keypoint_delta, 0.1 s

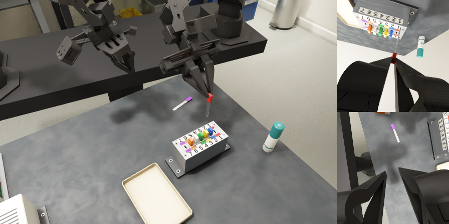R -104 375 494, 30 95 7, 52 -11 -85, 24. L 88 374 405, 42 57 -71, 86 0 50, 6. Camera 534, 0 74 68, 100 1 0

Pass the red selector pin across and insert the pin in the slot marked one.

R491489531474510452482500459 L507512485503484490514484495
